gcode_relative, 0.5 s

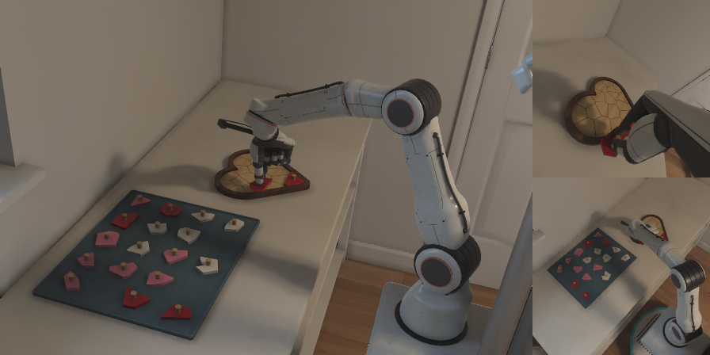R 598 -316 861, 2 0 -100, 3 -100 0, 0, tips 21 50 177, 23 80 179, 9 63 92, -15 60 81, -31 59 74. Base. Camera 157 1191 1775, 24 -83 -50, -95 -31 7

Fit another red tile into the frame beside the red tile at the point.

G91 G1 X-0.8 Y-74.7 Z-0.4 A0.3 B-0.4 C-20.8 S0.0
